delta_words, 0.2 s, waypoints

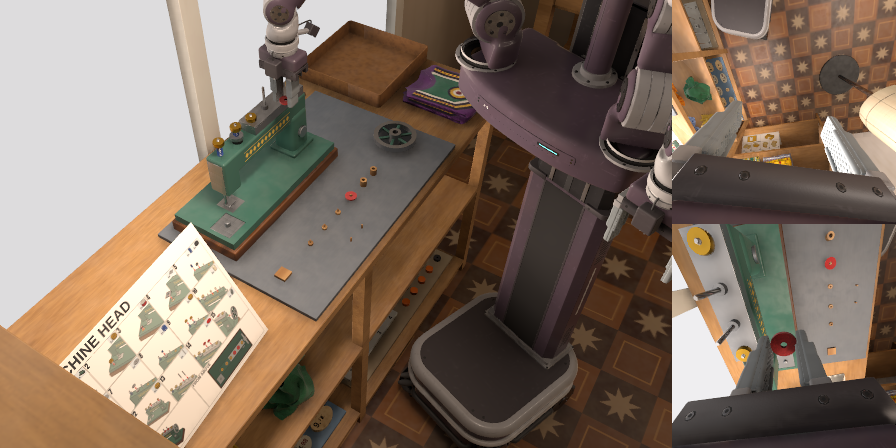R -119 920 1238, -1 100 0, 84 1 -54, 29. L 460 799 681, 0 100 0, 60 0 -80, 94. Base. Camera 1230, -1 73 68, 100 1 0

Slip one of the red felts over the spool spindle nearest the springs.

R left 27 up 23 away 17 tipaway 1 close 10 L right 0 B500500500
